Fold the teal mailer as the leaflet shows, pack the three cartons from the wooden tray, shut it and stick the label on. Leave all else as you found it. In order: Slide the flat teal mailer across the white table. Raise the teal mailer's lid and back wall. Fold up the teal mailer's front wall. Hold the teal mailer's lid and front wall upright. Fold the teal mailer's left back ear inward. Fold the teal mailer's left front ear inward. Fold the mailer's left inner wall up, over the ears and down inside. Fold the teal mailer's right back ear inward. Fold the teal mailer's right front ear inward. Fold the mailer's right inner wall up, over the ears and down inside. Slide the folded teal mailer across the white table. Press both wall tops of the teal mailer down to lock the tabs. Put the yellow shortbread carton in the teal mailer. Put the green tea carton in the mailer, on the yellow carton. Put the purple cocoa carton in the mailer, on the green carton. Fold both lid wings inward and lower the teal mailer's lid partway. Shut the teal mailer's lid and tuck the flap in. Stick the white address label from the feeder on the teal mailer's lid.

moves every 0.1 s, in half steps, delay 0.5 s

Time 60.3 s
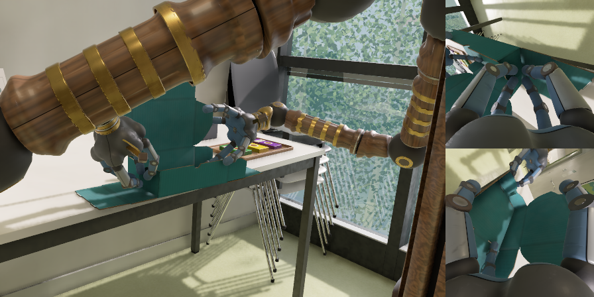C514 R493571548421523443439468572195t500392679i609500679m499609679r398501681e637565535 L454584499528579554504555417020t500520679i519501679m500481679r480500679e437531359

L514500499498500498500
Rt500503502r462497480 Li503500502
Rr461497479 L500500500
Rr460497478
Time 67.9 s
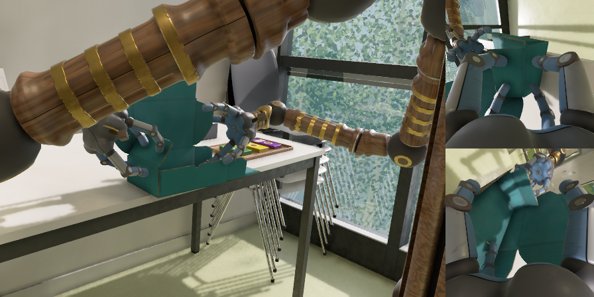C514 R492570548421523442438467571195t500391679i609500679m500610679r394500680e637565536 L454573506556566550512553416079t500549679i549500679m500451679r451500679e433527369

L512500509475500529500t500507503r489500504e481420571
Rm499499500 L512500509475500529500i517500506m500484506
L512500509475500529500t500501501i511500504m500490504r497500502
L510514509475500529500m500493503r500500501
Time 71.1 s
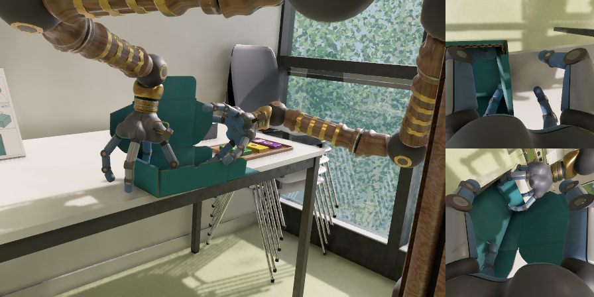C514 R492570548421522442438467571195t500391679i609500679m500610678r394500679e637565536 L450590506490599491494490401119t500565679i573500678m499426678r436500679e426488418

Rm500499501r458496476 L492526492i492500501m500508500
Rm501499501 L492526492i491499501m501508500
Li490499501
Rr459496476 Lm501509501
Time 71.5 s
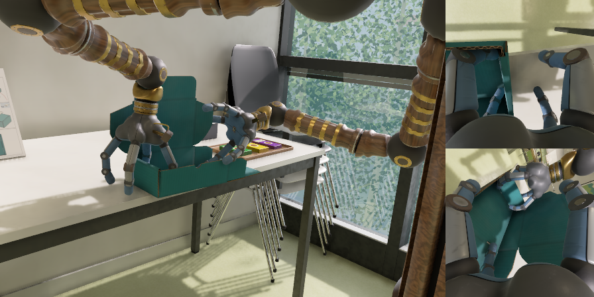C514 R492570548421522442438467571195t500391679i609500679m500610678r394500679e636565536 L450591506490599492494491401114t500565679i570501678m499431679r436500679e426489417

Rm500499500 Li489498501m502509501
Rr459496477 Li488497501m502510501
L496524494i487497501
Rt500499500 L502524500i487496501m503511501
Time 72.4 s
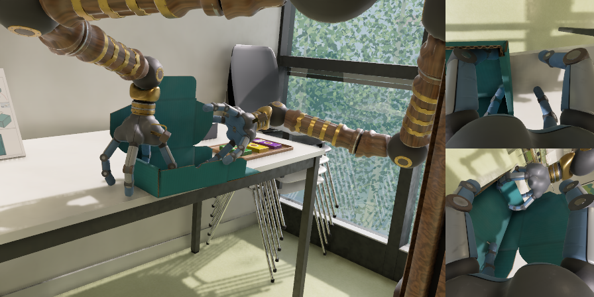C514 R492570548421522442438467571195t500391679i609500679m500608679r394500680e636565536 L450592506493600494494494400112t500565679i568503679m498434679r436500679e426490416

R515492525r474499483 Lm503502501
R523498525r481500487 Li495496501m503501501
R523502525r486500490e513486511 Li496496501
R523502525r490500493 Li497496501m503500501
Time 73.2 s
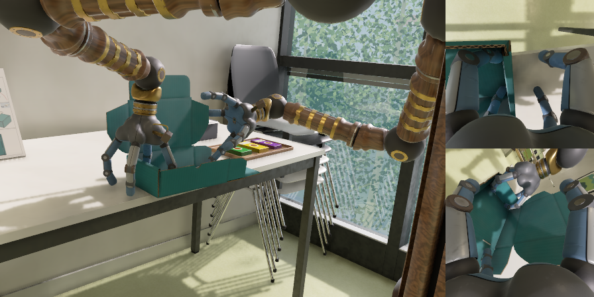C514 R493564554421521442438477575195t500390679i610500679m500610679r372499671e637561541 L451592507493600494494493400106t500565679i561500678m500439678r436500679e426489417

R534488532r516501509e515484513 Lm503496502
R534488532r517501509e515482515 Li502497502m503495502
R536488530t500502500i498500500m500498500r514501506e513484513 Li503497502
R531492527502500498500t500507500i493500500m500493500r514500503 Lm503494502
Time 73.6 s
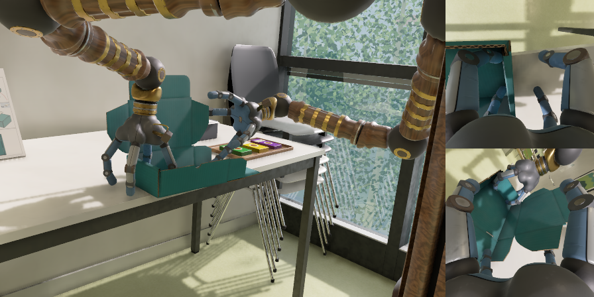C514 R498563560421522442438478576195t500390679i610500679m500610679r370499668e639560542 L451592507493600493494493400106t500565679i561499678m500439678r436500679e426489417

R523496523506500496500t500512500i488500500m500488500r515500501 Li504497502m503493502
R513502515510498494500i488500500m500489500r513500500 Li505498502
R506508510514498491500t500507500i488500500m500489500r512500500 Lm502492502
R502512506516498491500t500505500i488500500m500489500r512500500 Li506498502m502491502
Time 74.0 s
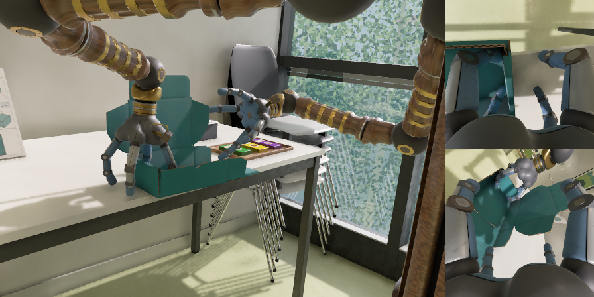C514 R506561568421522442438478576195t500390679i610500679m500610679r385500677e643557544 L451592507493600493494493400106t500565679i561499679m500439678r436500679e426489417

R502512506516498491500t500505500i488500500m500489500r512500500 Lm501491502
R502512506514498491500t500507500i488500500m500489500r512500500 Li507499502m501490502
R504512506515498489500t500508500i488500500m500489500r512500500 Lm500489502
R504512506515496489500t500509500i488500500m500489500r512500500e505472522 Li508499502
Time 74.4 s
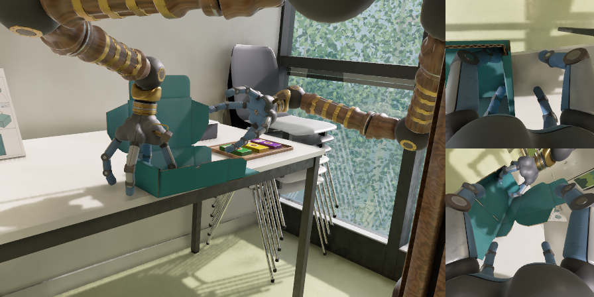C514 R510561572423528443437476574175t500402679i596500679m500597679r404500679e645553547 L450592507493600493494493400107t500565679i562499678m501439679r436500679e426489417

R502510506516496491500t500509500i488500500m500489500r512500500 Lm500488502
R502512506516496491500t500509500i488500500m500489500r512500500 Li509500502
R502510504513496489500t500509500i488500500m500488500r512500500 Lm499487502
R502510506513496489500t500509500i488500500m500488500r512500500 Li510500502
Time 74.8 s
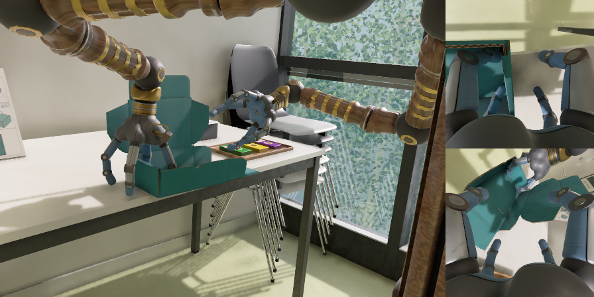C514 R511564574426539446434472570154t500410679i582500679m500583679r418500679e646550550 L450592507493600493494493400107t500565679i562499678m501438679r436500679e426489417

R502512506515496489500t500509500i488500500m500488500r512500500 Li510501502m498486502
R502512504515496489500t500511500i488500500m500487500r512500500 Lm498485502
R502512506513496489500t500512500i488500500m500487500r512500500 Li511501502
R502512506514496491500t500512500i488500500m500487500r512500500 Lm497484502
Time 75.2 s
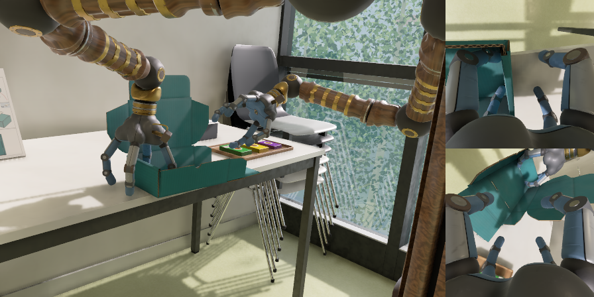C514 R512568576430550449430468564129t500422679i567500679m500570679r433500679e647545554 L450592507492599493494493400107t500565679i562499678m502438678r436500679e426489417

R502512506514496491500t500513500i488500500m500487500r512500500e499476518 Li512502502
R502512506513496489500t500513500i488500500m500487500r512500500 Lm497483502
R502512504513496489500t500513500i489500500m500488500r511500500 Li513502502
R502510504515496489500t500513500i494500500m500493500r506500500 Li513502502m496484502
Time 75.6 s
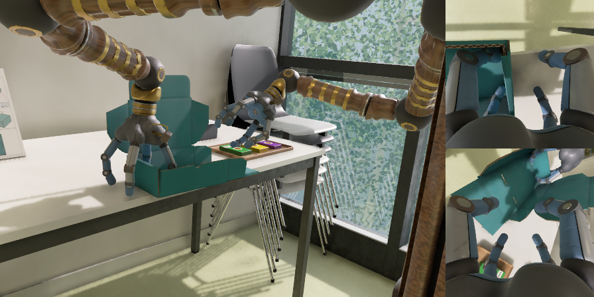C514 R513571578436561453426467558101t500435679i552500679m500555679r447500679e646540557 L450592507492599494494493400107t500565679i562499678m502438678r436500679e426489417

R502510506513494489500t500513500i496500500m500495500r504500500 Li514502502
R500508504510496492500t500505498i492500497m500492497r508500497 Li514502502
Rt500501500i499500500m500499500r501500500
R500500498t500502499i499500499m500498499r501500499 Li515502502m497490501
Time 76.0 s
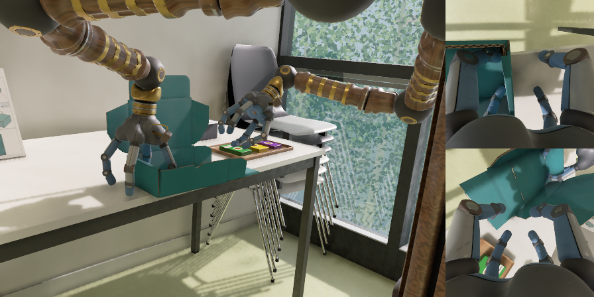C514 R514574580442569458422466552068t500451679i538500679m500539680r462500679e646535561 L450592507492600494494493400109t500565679i563499678m501436679r436500679e426489416

Rt500510497i491500496m500490495r510500496 Lm497492501
Rt500516494i481500491m500480490r519500491 Lm497495501
R476514499t500500502i504500502m500504502r496500502 Li516502502m497498502
R444536499500498500500t500494504 Lm498501502
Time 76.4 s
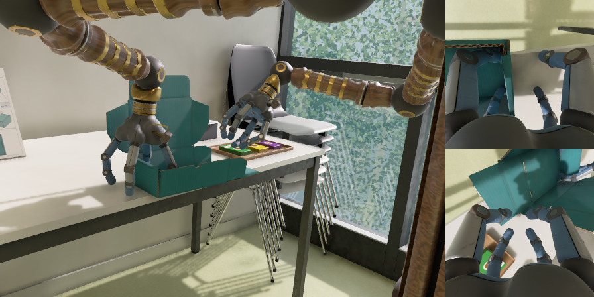C514 R515576581448576462418467547047t500464678i530500678m500531678r470500678e645532563 L450592507492600494494494400115t500565679i563500678m500430679r436500679e426489416

R429542489m500514506 Lm499503502
R439534479e450508506 Li514501502m500504501
R450522470e466506504 Li512500502m500506501
R460514462e474510499 Li510499502m500507501
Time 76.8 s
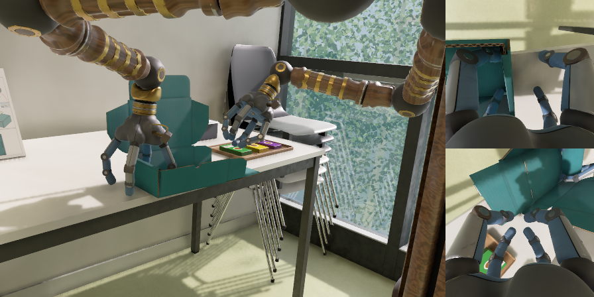C514 R514577581447576463418467547023t500475675i519500673m500518672r481500673e644533563 L450592507492600495494494400119t500565679i563500678m499426679r436500679e426489416

R486512459508506508500e517528479 Li508498502m501509501
R520508459515512517500e568550451 Li505497502m501510501
R534504456519516525500e591564427 Li503497502m502511500
R530502448521518527500 Li500496502m502513500
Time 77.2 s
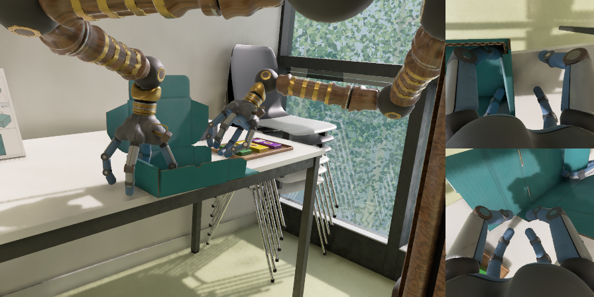C514 R501585578448576461418468546046t500467679i532500679m500532679r468500679e633535564 L450591507493600495494494400118t500565679i570502679m498427679r436500679e426489416

R515500447521508519500t500500499 Li499496502m503513500
R504496450520492507500m501497499 Li498496502m502512500
R494498456522480499500 Li497497502m502510500
R486498463522476493500 Li495496502
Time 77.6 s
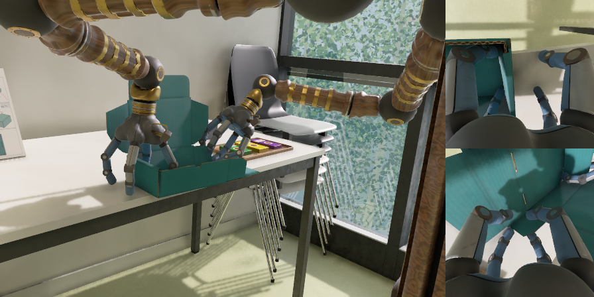C514 R500587570439574471424457549047t500467679i533500679m500534679r467500679e644544555 L450591507493600495494494400117t500565679i573502679m498428680r436500679e426489416

R476496467523476489500m502498499 Li494496502m502511500
R467496472525476489500m502498499 Li493496501m503510499
R461498480527480487500 Li492496501
R455498490527484485500m502500500e433456555 Li491495501
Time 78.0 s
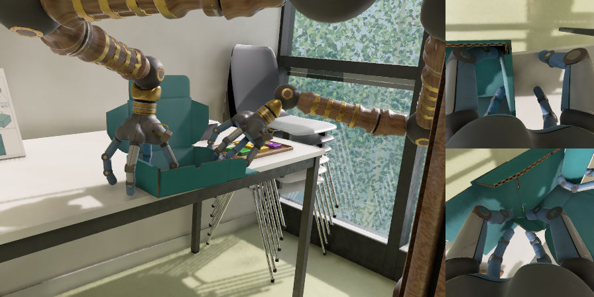C514 R503587560430570483431441541047t500467679i533500679m499534680r467500679e652550547 L451591507494600494494493400112t500565679i572501679m499433679r436500679e426489416

R452498496523488487500 Li490496501
R448498503518492491500m501502501 Li489496500m502505500
R464500504 Li488496500m501504500
R484500503m500503501 Li487496500m501503501
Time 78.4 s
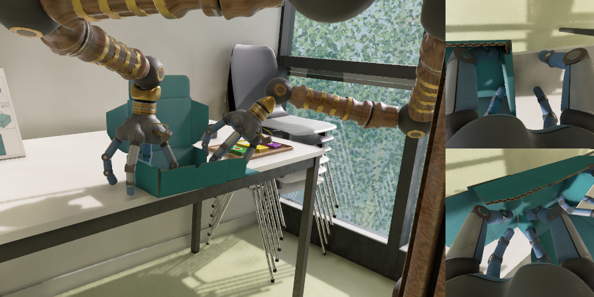C514 R498587553438577485421441516044t500467678i533500679m500531678r467500679e642543556 L451592507494600493493493400108t500565679i571501679m500437679r436500679e426490417

R498498500502500500500 Li487495500m501502501
Rm499503501 Li486495500m501501501
R520500495494504504500 Li485496500m500500501
R548500492484508509500
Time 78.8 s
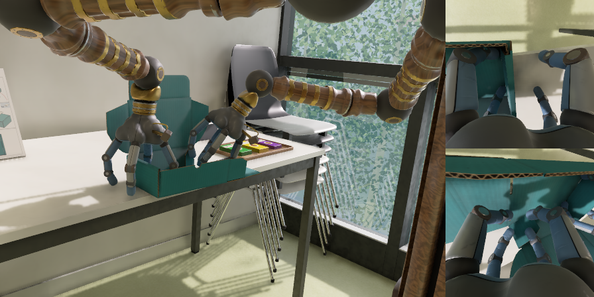C514 R488587553446584493416446501044t500467678i533500679m501531678r467500679e629537564 L451592507495600493493493401106t500565679i570501679m501439678r436500679e426490417

R560498501481510511500m498501500 Li485496500m500499502
R555496517479512511500 Li488497500m499498502
R549498524478512509500m499500500e558514467 Li491498500m499497502
R545498526478510509500m500499500e553510471 Li494499500m498496502
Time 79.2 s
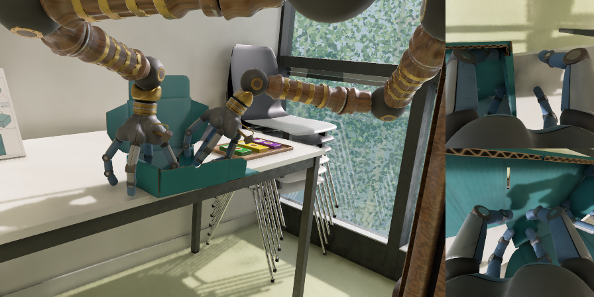C514 R488586553446584493416446501046t500467678i533500679m501533679r467500679e631538563 L451592507494600493493493401106t500565679i569500679m501439678r436500679e426490417

R531500517484508507500 Lm498495502
R512500505 Li495500501
Li496501501m497494502
Li497501501m497493502
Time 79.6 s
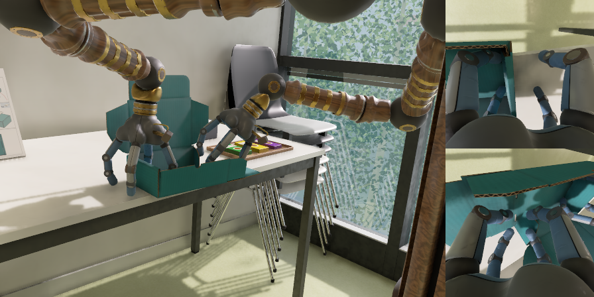C514 R500586555438578486421440516047t500467678i533500679m499534679r467500679e647544555 L451592507493600494493493400106t500565679i560498678m502439678r436500679e426489417

Li498502501m497492502
R500498500i499500500m500499500r501500500 Li499502501m496491502
R530492509504492496500t500506500i493500500m500493500r507500500 Li500503501m496490502
R571482519508484492500t500511500i488500500m501488500r512500500 Li501503502
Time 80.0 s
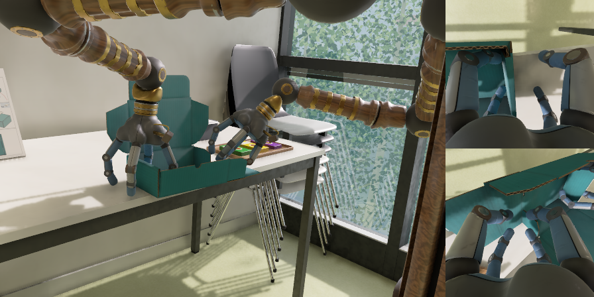C514 R505586558435574482425439525046t500467678i533500679m499533679r467500679e652545551 L451592507493600494493493400106t500565679i560497678m502439678r436500679e426490417

R591480510508484490500t500511501i489500500m501489500r511500500 Li501504502m495489503
R587486486506486492500t500504498i492500496m500492496r508500496 Li502504502m494488503
R578496454t500501500i498500499m500498499r502500499e567484469 Li503505502m494487503
R571504430500496498500t500504499i495500498m500495498r505500498 Li504505502m494486502
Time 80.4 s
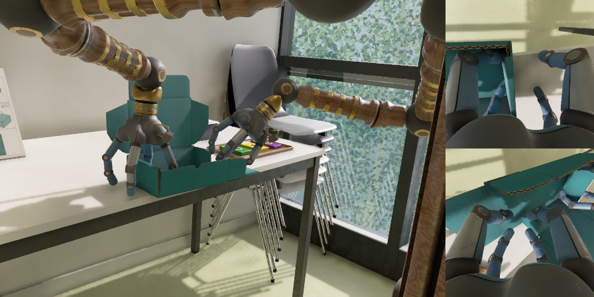C514 R507585559436575482423440523043t500468679i531500679m499531679r469500679e654544552 L451592507493600494493493400106t500565679i561498678m502439678r436500679e426490417

R550508421t500513495i484500493m500484493r516500493 Li505505502m493485502
R524510423t500520489i472500483m500472483r528500483 Li505506502m493484502
R486510429t500497502i505500503m500505503r495500503 Li506506502m493485502
R453510438 Li506507502
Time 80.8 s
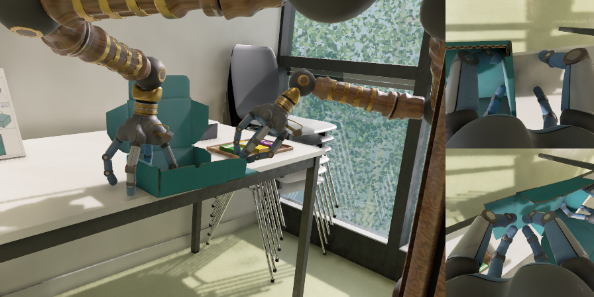C514 R527582557442579480419443513023t500478678i520500677m500520677r480500677e669538549 L451592507493600494493493400106t500565679i561498678m502439678r436500679e426489417

R448506462 Li507507502
R462500492m500504502 Li507507502
R475496521 Li507507502
R480496539 Li507507502m497492502
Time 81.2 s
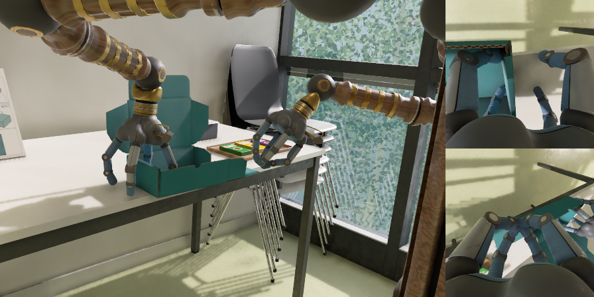C514 R533584541442579480419443512005t500487675i510499674m500511674r490499674e676541540 L451592507492600494494494400110t500565679i562498678m500435679r436500679e426489417

R476494543 Li508507502m498494502
R468496540 Lm499497502
R457496528m498502501 Lm500499501
R451494520m498502501 Li509506502m501501501
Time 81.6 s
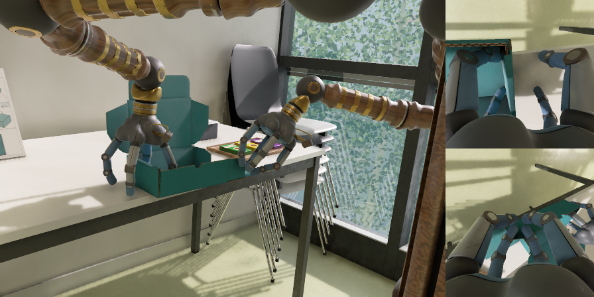C514 R524585538442579479418444512019t500480679i519500679m501519678r481500679e667544544 L451592507492600495494494400115t500565679i563499678m497430679r436500679e426489416

R448496509 Lm502502501
R448496497500500498500m499503501 Lm502504501
R451496484496498496500 Li509505502m503505501
R453498476492498492500m500503502e439490531 Lm503506501
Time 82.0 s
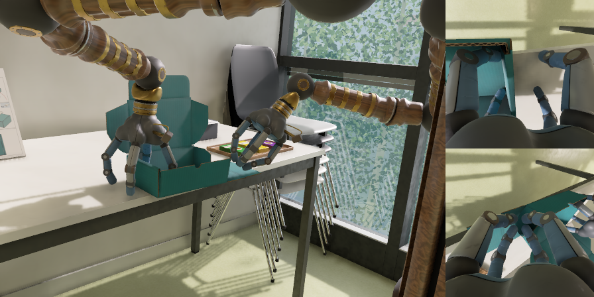C514 R517584547443579478418444512019t500480679i519500679m501518678r480500679e660542550 L451592508492600495494495400117t500565679i563500679m496428680r436500679e426489416

R462502466490496491500m501500500e443488529 Lm503507500
R474504455490496491500i502502501 Li509504502m504509500
R486502463492498494500i503501501 Lm504510500
Ri503500502 Li509503502m504511500
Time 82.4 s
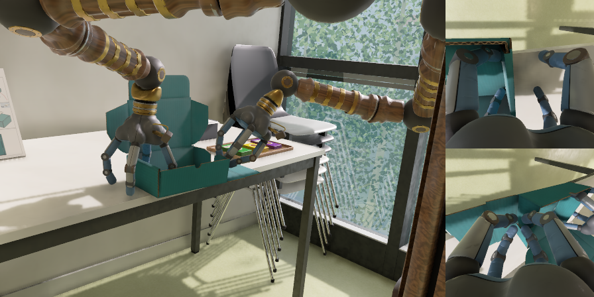C514 R506583547444580477417446512021t500480679i518498678m499520679r480500679e648542556 L450592508492600495495495400117t500565679i564501679m497428679r436500679e426489416

R500500496 Lm504512500
Ri503499501 Li509503502m504511500
R509500514504500502500
R520500535508502506500
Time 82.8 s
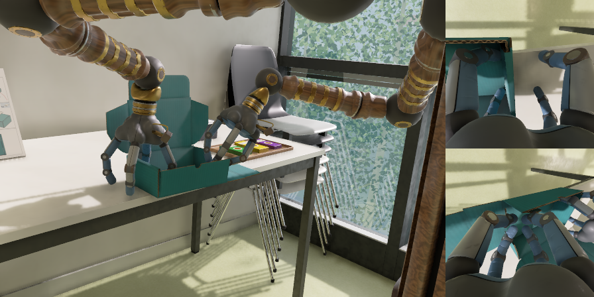C514 R500584539450581469413452514021t500480679i518501678m500520679r480500679e639541560 L450592508492600495495494400116t500565679i565502679m498429679r436500679e426489416

R532498542510504509500i500498500 Li509503502m502507500
R542494540513506511500t500499500i501498500m500501500r498500500
R549490552513506511500t500493500i508498500m500506500r493500500e563496477 Lm501506500
R552488572512506509500t500488500i512500500m500512500r488500500
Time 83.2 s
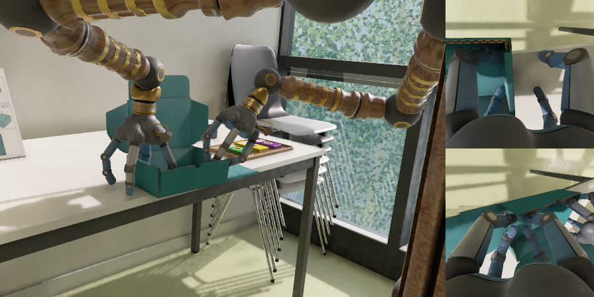C514 R501584540450581470414452513021t500480679i521502679m500520679r480500679e640541559 L450592508493600494495494400109t500565679i565501678m501436679r436500679e426489417

R554486577513506511500t500484500i515500500m500516500r484500500
R553484567509508516500t500483500i516501500m500518500r482500500 Li509503503m501505500
R552482534501510520500t500483500i517500500m500519500r481500500
R548478496493512526500t500483500i518500500m500519500r481500500 Li510502503m500504500
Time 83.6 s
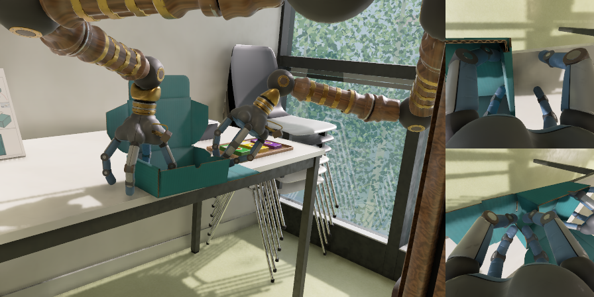C514 R509583551442579479418444512024t500478679i523500679m500522679r478500679e652541554 L450592507493600494495494400109t500565679i565500678m501437679r436500679e426489417

R545478476489512531500t500483500i519500500m500519500r481500500
R543478472488512533500t500483500i519500500m500518500r481500500e553548391
R535482476487510529500t500486500i515500500m500514500r485500500e546526416 Lm501503501
R525486483491506520500t500492500m500509500e538502450
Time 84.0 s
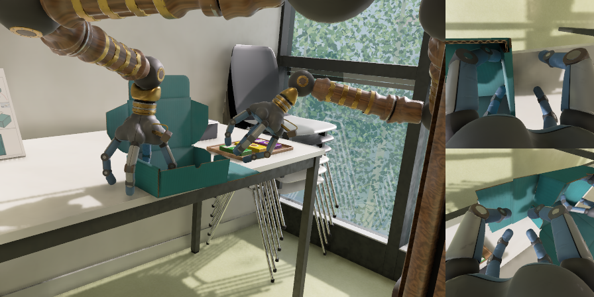C514 R520579565432572486427434514065t500457679i542500679m500542679r458500678e667543545 L450592508493600494495493400108t500565679i564500679m501437679r436500679e426489417

R519488485493504516500e539480478
R519490485493504516500e554442507 Li511503502
R517494489494502510500e549434522 Li512503502m500503500
R510496496496500504500e521464515
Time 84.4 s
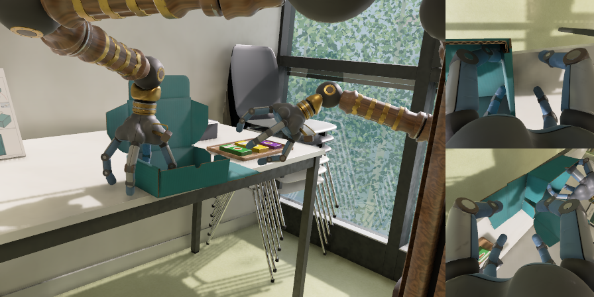C514 R529574561416553488445421527108t500436679i564500679m500563679r436500679e680553523 L450592507493600494495493400109t500565679i564500679m500436679r436500679e426489417

R500498498
R498500498500500500500
Lm500502501
hold
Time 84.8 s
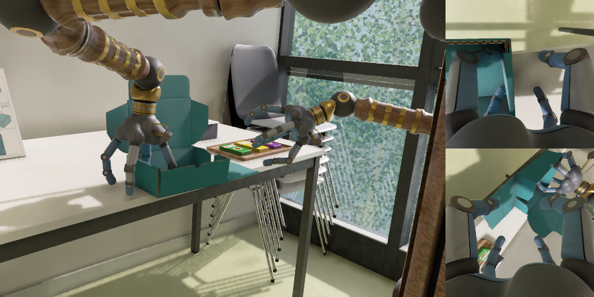C514 R534571558411543488455417533115t500433679i568500679m500567679r432500678e691543522 L450592507493600494494493400109t500565679i564500679m501436679r436500679e426490417

R498520498e500492510
R498552498e503480522 Li513504502
R500570498e503474528
R500568500e499474530 Lm499501501
R494546508e490482533
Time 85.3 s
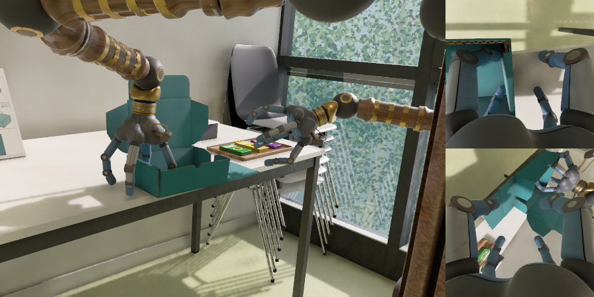C514 R534571558410543487456417533115t500433679i568500679m500567679r432500678e691542523 L450592507493600494494493400109t500565679i564500679m501436679r436500679e426489417

R483518519e480494533
R475502527
R472498531 Lm499500501
R471498529 Li514504502
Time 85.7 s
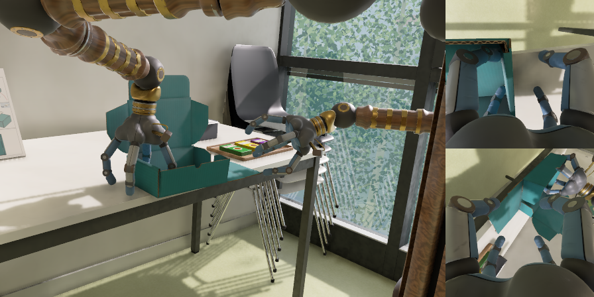C514 R534583558410542487456417533115t500433679i568500679m500568679r432500678e691537528 L450592507493600494494493400109t500565679i564500679m501436679r436500679e426489417

R473498529
R481498521
R490498508
Lm498499501
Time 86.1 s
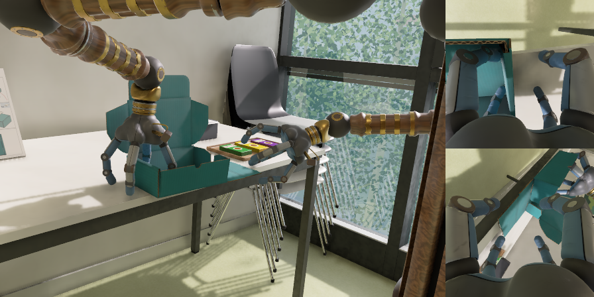C514 R530587563410543487456417533115t500433679i568500679m500568679r432500678e686537534 L450592507493600494494493400109t500565679i564500679m501436679r436500679e426489417

hold
hold
R498486502492496498500 Li515504502
R496464510480492495500t500501500i499500500m500499500r501500500e482474539
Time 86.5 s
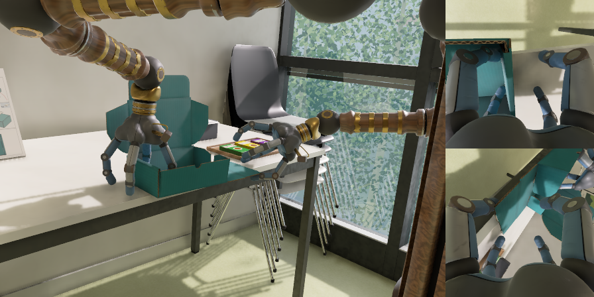C514 R524587569410543487456417533115t500433679i568500679m500568679r432500678e682539537 L450592507493600494494493400109t500565679i564500679m501436679r436500679e426489417

R493452512472492493500t500502500i497500500m500497500r503500500e476464551 Lm498498501
R486452509470494493500t500506499i491500499m500492499r508500499
R482454499472490493500t500514498i481500497m500481497r519500497 Li515505502
R475458487480482493500t500523495i469500492m500469493r531500493
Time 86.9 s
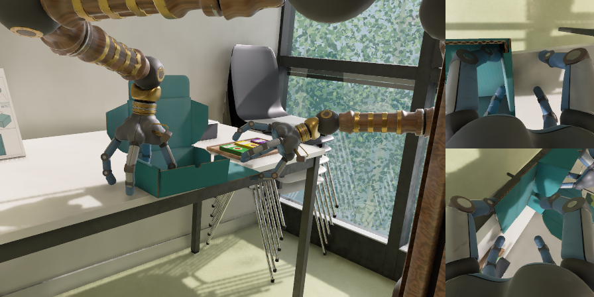C514 R525587569411543487455417534115t500432679i568500679m500568679r432500678e681538538 L450592507493600494494493400109t500565679i564500679m500436679r436500679e426489417

R469460477486474495500t500520495i474500492m500474493r526500493
R464462470490472496500t500496502i507500503m500506503r494500503e441480553 Li516505502m497498501
R464468470486474501500t500491504 Lm497497501
R467474472480478507500t500491504i512500505m500511505r489500505
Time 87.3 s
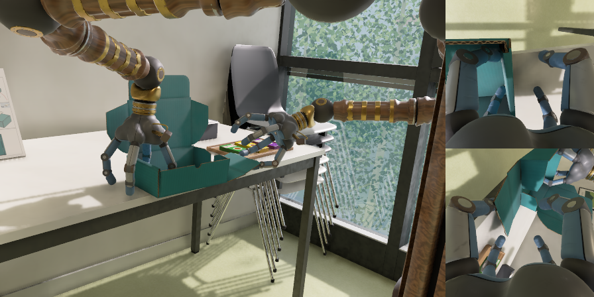C514 R523577570414543473449428547107t500436679i562500679m500562678r437500678e676531548 L450592507493600494494493400109t500565679i564500679m500436679r436500679e426489417

R468478468479486517500t500503500i496500500m500496500r504500500
R470480461481498525500t500507498i489500498m500490498r510500498
R468480460485504531500t500507498i490500498m500490498r510500498e484578453
R466480460488504533500t500506499i492500499m500493499r508500499e478578451
